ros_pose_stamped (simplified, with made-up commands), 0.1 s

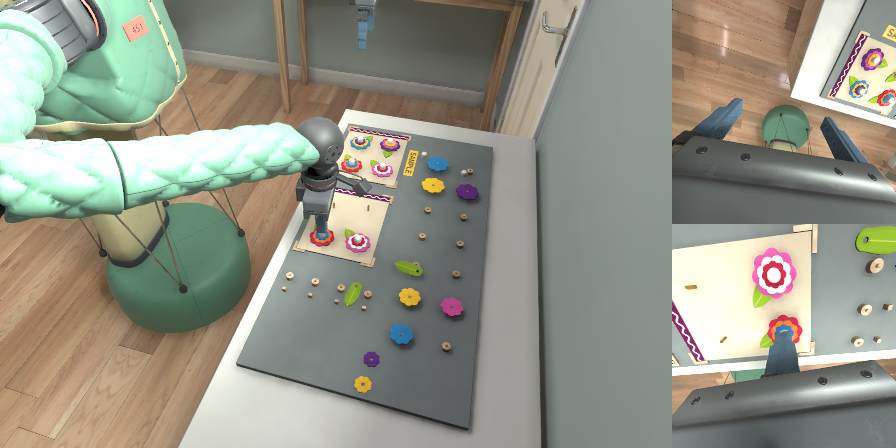R 676 -372 50, 1 0 -100, 6 -100 0, 0. L 667 178 208, 0 0 -100, 0 -100 0, 110. Camera 839 -1006 739, -14 68 -72, 98 21 0
right_pose: {position: {x: 0.6762, y: -0.3718, z: 0.0502}, orientation: {x: 1.000, y: 0.029, z: 0.005, w: 0.002}}
right_gripper: {position: 0.0000}
left_pose: {position: {x: 0.6669, y: 0.1777, z: 0.2083}, orientation: {x: 1.000, y: 0.001, z: 0.000, w: 0.000}}
left_gripper: {position: 0.1100}

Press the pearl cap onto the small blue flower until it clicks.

right_pose: {position: {x: 0.6761, y: -0.3717, z: 0.0311}, orientation: {x: 1.000, y: 0.029, z: 0.002, w: 0.000}}
left_pose: {position: {x: 0.6677, y: 0.1778, z: 0.2084}, orientation: {x: 1.000, y: 0.000, z: 0.000, w: 0.000}}
